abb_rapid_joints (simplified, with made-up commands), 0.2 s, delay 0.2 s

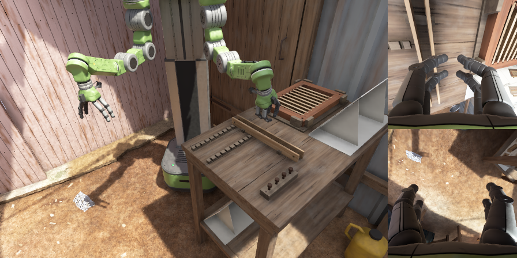R joints 15 5 72 39 113 156 17, 542 -320 140, 0 0 -100, 15 99 0, 126, tips 18 -74 147, 18 74 147, -18 74 147, -18 -74 147. L joints 26 7 67 34 96 151 38, 461 476 108, -25 24 -94, -66 66 35, 17, tips 18 17 146, 18 -16 147, -18 -16 147, -18 16 146. Torso joints 696. Base. Camera 1407 313 722, -79 -16 -59, -14 99 -7
T_ROB_R: MoveAbsJ [15.0,4.8,72.4,38.8,112.7,156.1,16.6], v10, fine, tool0;
T_ROB_R: g_MoveTo 126.1;
T_ROB_R: Set_thumb [18.4,-73.8,146.7];
T_ROB_R: Set_index [18.4,73.7,146.7];
T_ROB_R: Set_middle [-18.4,73.7,146.7];
T_ROB_R: Set_ring [-18.4,-73.7,146.7];
T_ROB_L: MoveAbsJ [26.2,6.7,67.2,34.4,95.8,151.5,38.2], v10, fine, tool0;
T_ROB_L: g_MoveTo 16.7;
T_ROB_L: Set_thumb [18.4,16.5,146.4];
T_ROB_L: Set_index [18.4,-16.2,146.5];
T_ROB_L: Set_middle [-18.4,-15.9,146.6];
T_ROB_L: Set_ring [-18.4,16.2,146.3];
Set_torso [695.7];
Set_base [0.0,0.0,0.0];

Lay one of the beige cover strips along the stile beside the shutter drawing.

T_ROB_R: MoveAbsJ [15.0,4.5,72.7,38.7,112.6,156.3,16.4], v10, fine, tool0;
T_ROB_L: MoveAbsJ [22.5,17.8,48.8,39.7,106.8,145.5,49.3], v400, fine, tool0;
T_ROB_L: g_MoveTo 17.0;
T_ROB_L: Set_thumb [18.4,16.6,146.4];
T_ROB_L: Set_index [18.4,-15.8,145.8];
T_ROB_L: Set_middle [-18.4,-16.4,146.5];
T_ROB_L: Set_ring [-18.4,15.5,146.3];
Set_base [0.1,0.0,0.0];
